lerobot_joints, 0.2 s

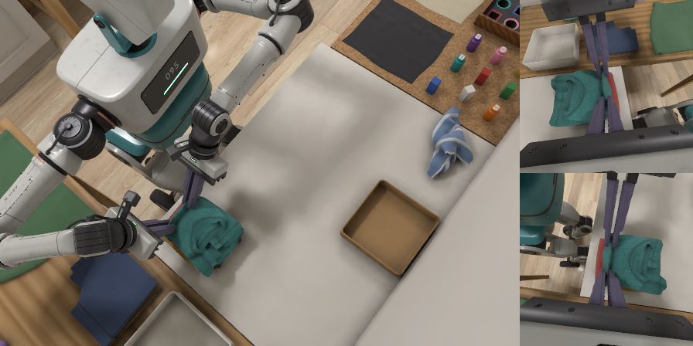R joints 87 96 -68 130 -61 89 -45, 294 -305 93, 5 37 -93, 99 -13 0, 7. L joints 108 0 -94 100 -74 48 2, 304 -223 94, -7 -57 -82, -99 12 0, 7. Torso joints 219. Base. Camera 692 -330 1065, -26 25 -93, 85 52 -10
{"right_j1.pos": 87.1, "right_j2.pos": 96.4, "right_j3.pos": -67.6, "right_j4.pos": 129.6, "right_j5.pos": -60.8, "right_j6.pos": 89.4, "right_j7.pos": -45.5, "right_grip.pos": 5, "left_j1.pos": 107.7, "left_j2.pos": 0.4, "left_j3.pos": -94.3, "left_j4.pos": 100.3, "left_j5.pos": -74.3, "left_j6.pos": 47.7, "left_j7.pos": 1.8, "left_grip.pos": 5, "t1.pos": 219.0, "forward.pos": 0.0, "left.pos": 0.0, "turn_left.pos": 0.0}

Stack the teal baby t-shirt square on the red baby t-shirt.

{"right_j1.pos": 90.3, "right_j2.pos": 97.0, "right_j3.pos": -70.1, "right_j4.pos": 130.3, "right_j5.pos": -60.5, "right_j6.pos": 90.0, "right_j7.pos": -45.2, "right_grip.pos": 4, "left_j1.pos": 108.1, "left_j2.pos": 0.3, "left_j3.pos": -94.1, "left_j4.pos": 100.7, "left_j5.pos": -74.2, "left_j6.pos": 47.8, "left_j7.pos": 2.3, "left_grip.pos": 4, "t1.pos": 217.0, "forward.pos": -0.1, "left.pos": 0.0, "turn_left.pos": 0.0}
